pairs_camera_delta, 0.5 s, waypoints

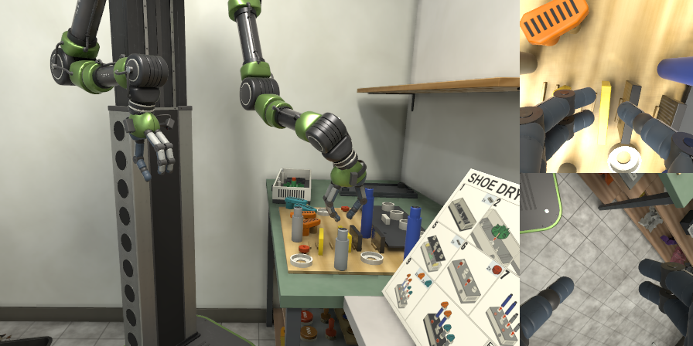R -251 -4 875, 27 96 -4, 73 -23 -65, 60, tips 0 -39 145, 12 38 146, -12 38 146. L 221 108 966, -3 92 39, 99 -2 12, 20, tips 0 19 146, 12 -18 147, -12 -18 146. Base. Camera 396, 1 -98 -21

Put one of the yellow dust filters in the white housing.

R: position x=+0 y=+0 z=+0 grip=+1 thumb thumb_x=+0 thumb_y=+0 thumb_z=+0 index index_x=+0 index_y=+0 index_z=+0 middle middle_x=+0 middle_y=+0 middle_z=+0 | L: position x=-3 y=+33 z=+6 grip=-2 thumb thumb_x=+0 thumb_y=+0 thumb_z=+0 index index_x=+0 index_y=+1 index_z=-1 middle middle_x=+0 middle_y=+1 middle_z=+0 | base forward=+0 left=+0 turn_left=+0.0
